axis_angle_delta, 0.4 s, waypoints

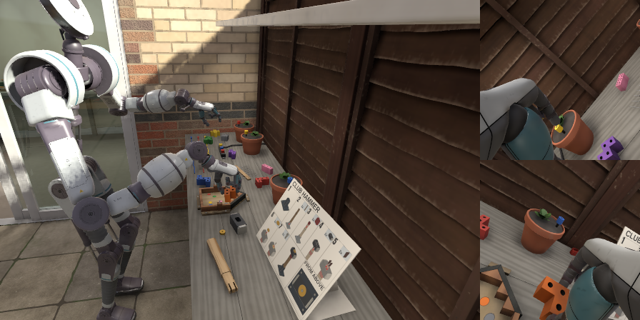R 673 -129 902, 13 2 -99, 99 0 13, 29, tips 22 23 153, 22 89 155, 8 56 79. L 561 539 1016, 38 22 -90, -92 11 -37, 42, tips 21 -15 153, 22 -100 155, 9 -55 93. Base. Camera 676 -1242 1571, 3 91 -42, 100 -3 2

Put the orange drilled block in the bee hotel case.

right position: 0.0 0.0 0.0; rotation: -0.03 -0.17 0.99 0.2; gripper: 1.3; thumb: 0.0 1.4 -0.2; index: 0.2 -1.3 -0.2; middle: 0.0 0.0 0.0
left position: 0.0 -0.1 0.0; rotation: -0.84 0.46 0.28 0.8; gripper: 4.2; thumb: 0.0 0.0 0.0; index: 0.0 0.0 0.0; middle: 0.0 0.0 0.0
base: 0.0 0.0 9.2
